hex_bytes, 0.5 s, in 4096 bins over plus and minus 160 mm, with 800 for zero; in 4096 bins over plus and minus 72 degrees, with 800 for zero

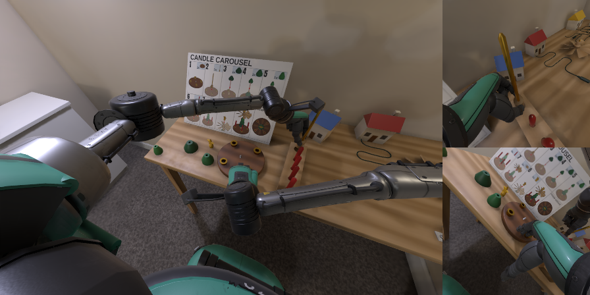R 23 438 199, 3 100 6, 11 -7 99, 96, tips 15 -12 123, 21 106 124, 4 106 125, -12 107 122, -28 104 102. L 264 397 358, 32 90 -30, -67 0 -74, 11, tips 15 -29 124, 15 -64 125, 6 -45 63, -10 -42 56, -22 -42 51. Base. Head 23 42. Camera 473, -4 76 65, 100 6 0

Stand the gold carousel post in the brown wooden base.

8008008008008008000008008008008008008008008008007F87FA7F38008008008738CB273860804742FFF800800800800800800800800800800800800800800800800800800800800
